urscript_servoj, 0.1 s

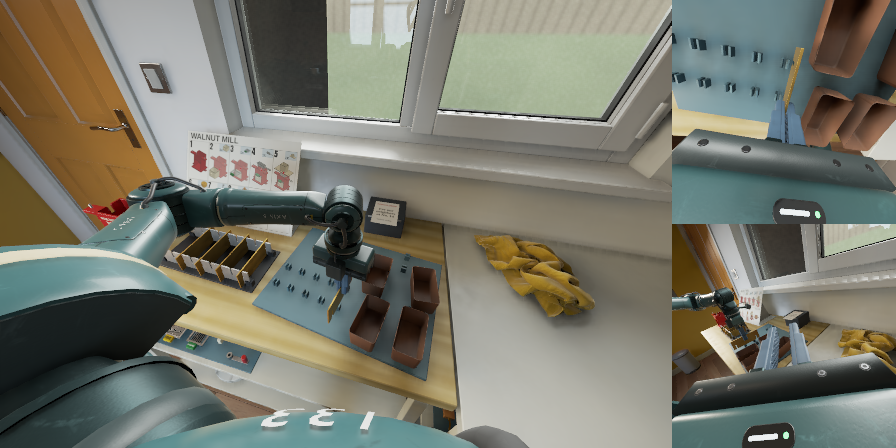R joints 57 91 -77 118 -163 -36 -121, 428 -239 1062, 49 87 0, 87 -49 0, 16. L joints 67 52 -76 118 -105 92 70, 391 200 884, 1 0 -100, 10 -100 0, 1. Torso joints 386. Base. Head 31 39. Camera 103 44 1325, 67 40 -63, 51 -86 0
servoj([0.9887, 1.5800, -1.3376, 2.0550, -2.8415, -0.6299, -2.1189]) # right
rq_move(217) # right
servoj([1.1675, 0.9118, -1.3289, 2.0650, -1.8311, 1.6065, 1.2147]) # left
rq_move(252) # left
set_torso([0.386])
set_base([0.000, 0.000, 0.0000])
set_head([0.5410, 0.6800])

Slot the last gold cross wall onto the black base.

servoj([0.9888, 1.5803, -1.3375, 2.0558, -2.8416, -0.6292, -2.1188]) # right
servoj([1.2415, 0.9423, -1.2645, 2.0942, -1.7267, 1.6899, 1.2178]) # left
rq_move(254) # left
set_head([0.5388, 0.6800])
